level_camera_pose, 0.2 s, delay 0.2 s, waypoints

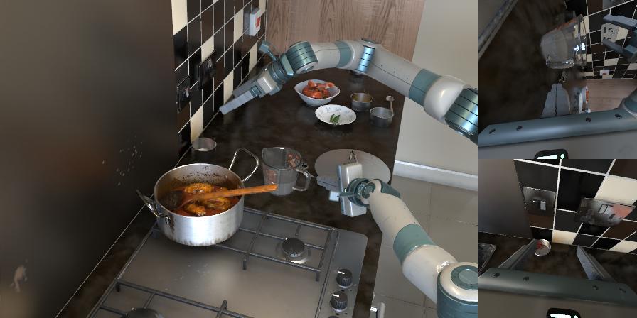R -7 713 1385, -73 64 24, 31 0 95, 103. L 250 843 1169, -35 42 83, -16 -91 39, 1. Camera 881, 1 55 83, 100 -2 0
R498678596427564524531500595103 L563711542465542583484409539001

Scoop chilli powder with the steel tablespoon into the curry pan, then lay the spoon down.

L563711542464542583484409539021
